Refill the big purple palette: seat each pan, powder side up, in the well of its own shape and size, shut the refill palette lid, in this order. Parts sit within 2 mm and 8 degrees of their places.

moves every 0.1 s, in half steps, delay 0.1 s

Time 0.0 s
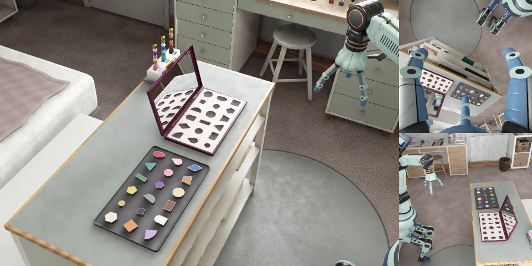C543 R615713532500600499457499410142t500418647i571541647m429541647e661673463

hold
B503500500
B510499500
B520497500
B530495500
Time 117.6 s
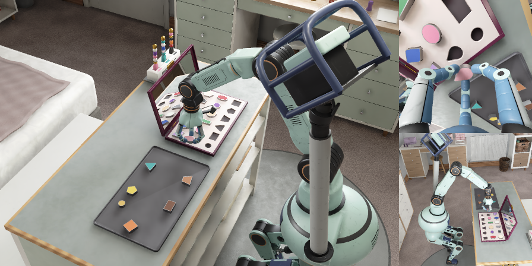C543 R498801566499600499490499401026t500479646i518510645m482510646e557686528

R508502518503498500500
R502500504
hold
hold
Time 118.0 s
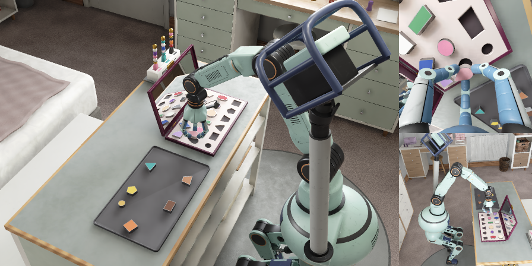C543 R500802571499600500493500400026t500479646i518510645m482510646e557686529

R501508499
R501514499500502500500
R501520499
R500520500
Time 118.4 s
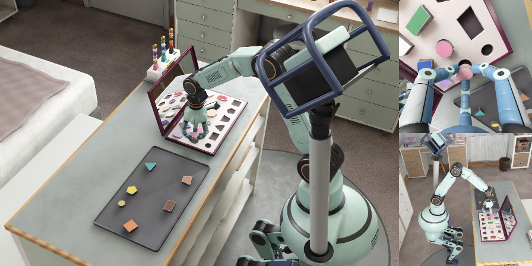C543 R501803571500600500492500400026t500479646i518510645m482510646e556687530

R500518500
R500516500
R500512500
R500508500
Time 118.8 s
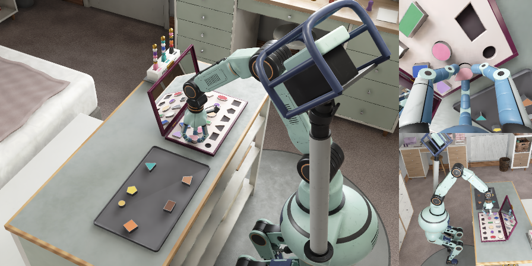C543 R501807571500600500492500400026t500479646i518510645m482510646e555688531

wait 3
Rt500504498i495497498m505497498
Rt500499500i499500500m501500500
Rt500498500i502501500m498501500
hold
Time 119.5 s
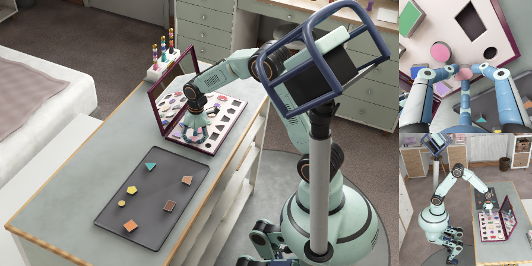C543 R501808571500600500492500400028t500477646i519511646m481511646e554688531

hold
hold
R500492500
R500478500
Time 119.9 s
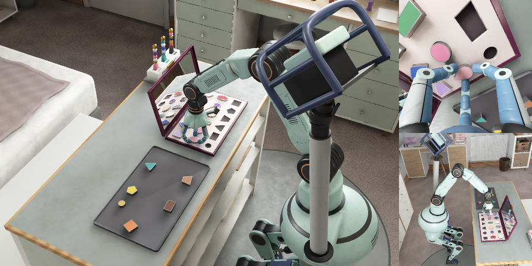C543 R501808571500600500492500400030t500476646i520511645m480511646e554688531

R496468490500502500500t500492501i507504501m492505501
R488468478500504500500t500491501i508505501
R476474452500508500500
R460480423500512500500m497502500
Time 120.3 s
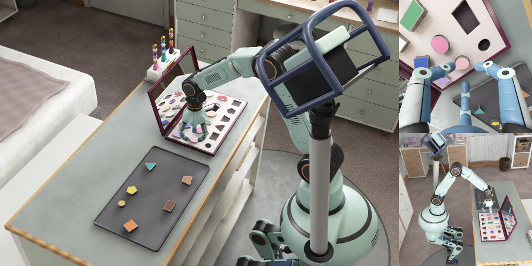C543 R499802567499600500489500401045t500469647i526515646m474515647e557686529

R450488402499516499500i502501500
R445492392497518500500
R442496390499518501500
R442498387499518501500
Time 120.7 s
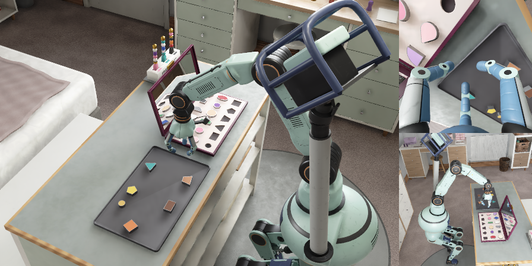C543 R488799546500600500477500403049t500467647i528516646m472516647e555685522

R441500385499518501500
R442500387497518500500
R441500388497518500500
R441500388499518501500
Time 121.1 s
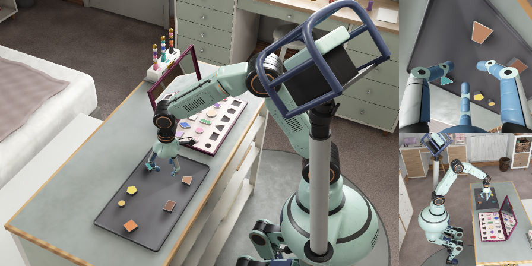C543 R475799520500600500464500407049t500467647i529516646m472516647e549687514

R442500390499520501500
R442500387499520501500
R441502388499518501500
R441504388497518500500
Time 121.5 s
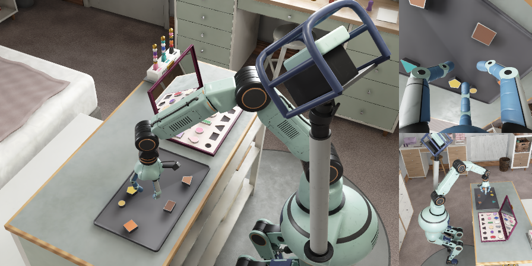C543 R462799496500600501451501413049t500467647i529516646m472516647e540693505

R447506394497516500500
R453510408499516501500
R463510429499512501500
R475508451499508501500
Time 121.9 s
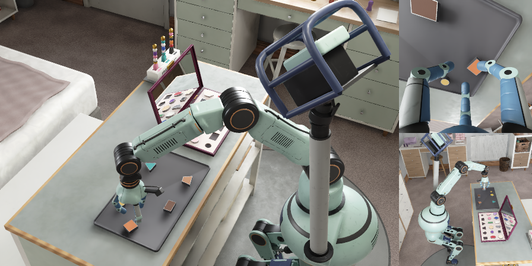C543 R451801474501600501440501420049t500467647i529516646m472516647e530703494

R487506476
R496502493
hold
R500500500
hold
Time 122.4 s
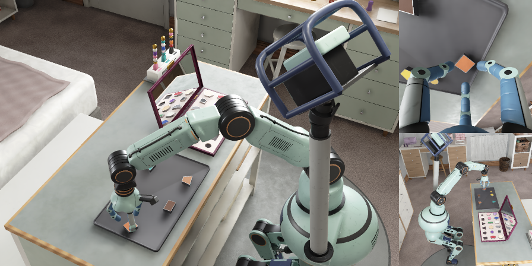C543 R448802469500600500439500421049t500467647i529516646m472516647e527708491

R500508500
R500518500
R499526501500502500500
R499530501
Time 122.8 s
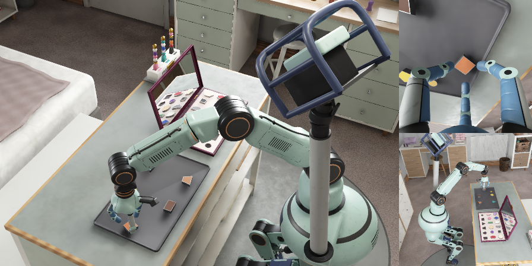C543 R448804469500600500439500421049t500467647i529516646m472516647e527708491

R500528500
R500522500
R500514500
hold
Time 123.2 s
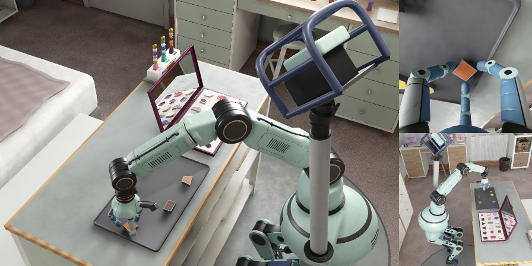C543 R448810469500600500438500422049t500467647i529516646m472516647e525711490

hold
Rt500506500i495497500m505497500
Rt500502500i499499500m502499500
Rt500505498i494497498m506496498
Rt500505500i496498500m504498500
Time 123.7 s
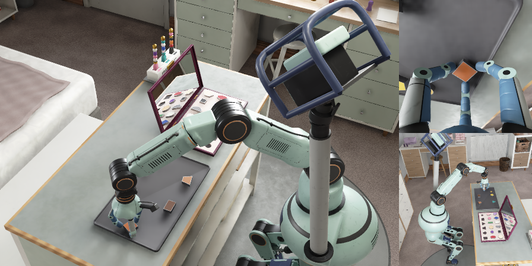C543 R448810469500600500438500422043t500471647i526515646m474515647e525711490

hold
Rt500501500i499499500m502499500
Rt500504498i494496497m507496497
Rt500507496i489494495m512493494
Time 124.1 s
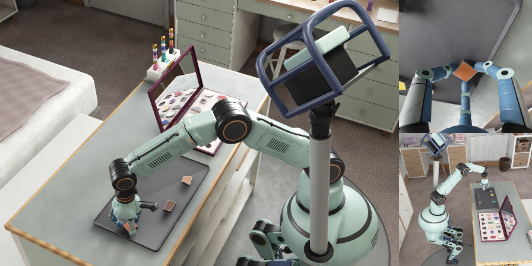C543 R448810469500600500438500422039t500473647i525514646m476514647e525711490

Rt500508497m511493495
hold
Rm510494496
hold
Rt500507497
R500498500
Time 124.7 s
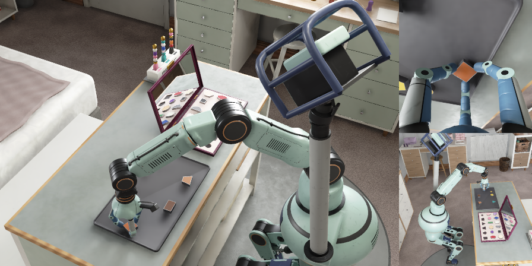C543 R448810469500600500438500422037t500474646i524513646m477513646e525711490

R500482500
R500466503
R509464514500498500500
R521470533
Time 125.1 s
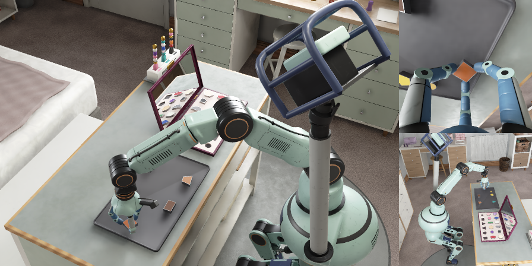C543 R448805469500600500438500421037t500474646i524513646m477513646e526709491

R537476563500496500500
R552482588500494500500
R563488602500494500500
R566494607501492499500
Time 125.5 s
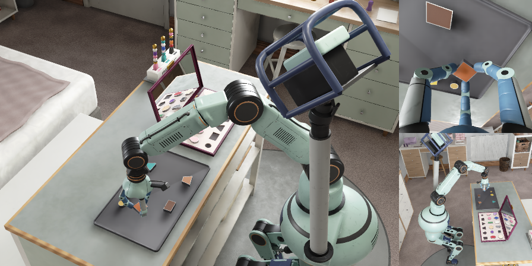C543 R457801485499600500441499419037t500474646i524513646m477513646e533700498

R565498609501492499500i489496496
R566500610501494499500
R566500607501494499500
R566500610501492499500
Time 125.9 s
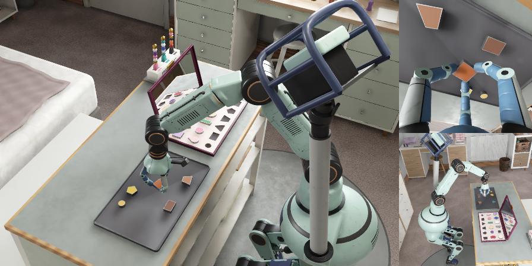C543 R472800509499600500445499416037t500474646i523513646m477513646e544690508

R565502609501492499500
R566502610501492499500
R566500610501494499500
R565498609501494499500
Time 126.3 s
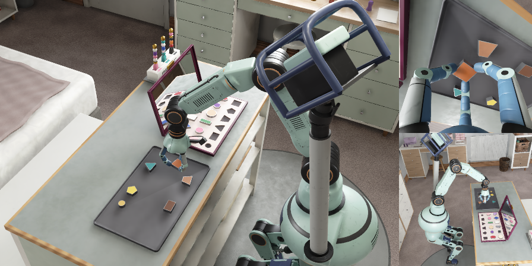C543 R487800533499600499450499413037t500474646i523513646m477513646e554684516

R566500610501492499500
R565500609501492499500
R565500609501494499500
R566500610501494499500
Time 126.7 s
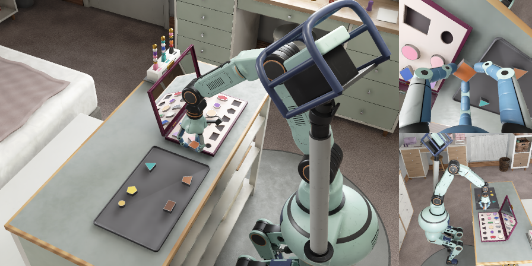C543 R501800557499600499455499411037t500474646i523513646m477513646e560682523

R566502610503492497500
R566502610504492498500
R565500609503494500500
R566498610501494499500m511495496
